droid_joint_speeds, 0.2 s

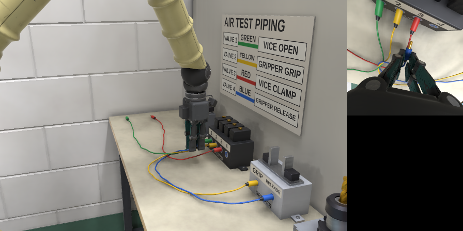R joints 141 19 7 109 -33 -37 37, 707 -297 75, 0 0 -100, -29 -96 0, 12. Torso joints 619. Base. Camera 95 -991 479, 57 76 -32, 79 -61 -1

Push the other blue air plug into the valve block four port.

[0.09, 0.12, -0.19, 0.11, -0.07, 0.12, 0.17, 1.00, -0.001, 0.000, 0.000, 0.00]
